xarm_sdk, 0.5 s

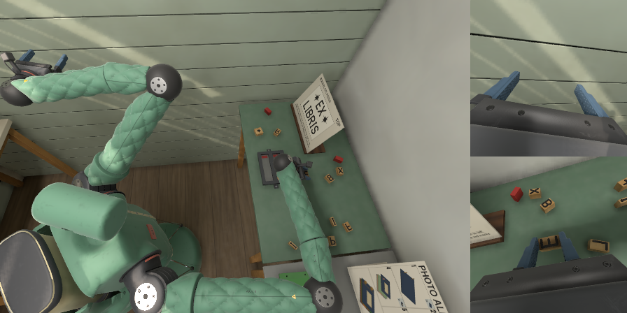R 878 -278 947, 60 -43 -68, -57 -82 2, 41. L 240 670 1345, 67 74 -7, 73 -67 -10, 110. Base. Camera 298 -349 1947, 32 33 -89, 76 -65 4
right.set_servo_cartesian([878.2, -277.6, 946.9, 178.4, -47.3, -33.5])
right.set_gripper_position(315)
left.set_servo_cartesian([239.9, 669.6, 1345.3, -124.1, -82.8, -8.4])
left.set_gripper_position(850)
base.move(0.0, 0.0, 0.0)

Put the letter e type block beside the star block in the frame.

right.set_servo_cartesian([863.6, -249.6, 946.4, 177.2, -47.6, -10.7])
right.set_gripper_position(240)
left.set_servo_cartesian([240.0, 669.2, 1345.4, -124.3, -82.8, -8.2])
